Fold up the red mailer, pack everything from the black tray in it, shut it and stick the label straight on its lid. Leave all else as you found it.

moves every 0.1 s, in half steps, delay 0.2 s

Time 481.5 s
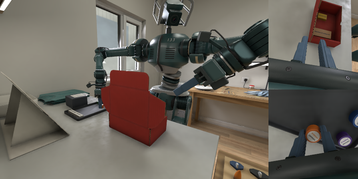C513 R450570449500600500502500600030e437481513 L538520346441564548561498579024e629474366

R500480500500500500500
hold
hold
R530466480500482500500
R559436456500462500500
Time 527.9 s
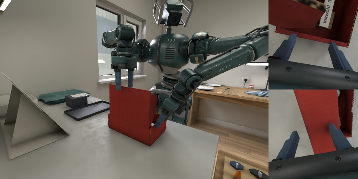C513 R493525382500600500560500580064e466465451 L533560374466590526560500580070e620476364

R529530539500500500497
R529534539
R529538539498500502500e487502512
R525540537487500512500
R522538533474500519500
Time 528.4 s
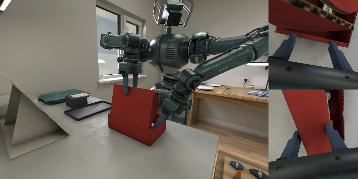C513 R500531390500600500560500580054e462467454 L533560374466590526560500580070e619476364

R522540530467500524500
R520542528463500527500
R517542522463500527500
R514542518467500524497
R512538515470500522490
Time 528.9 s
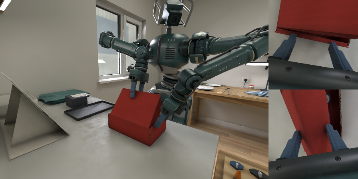C513 R506541399482596477557529576054e461464456 L533560374466590526560500580070e619476364

R509536511472500520490
R505532507474500519507
R505530505482500514500
R505520505507500495500
R505512507533500476497
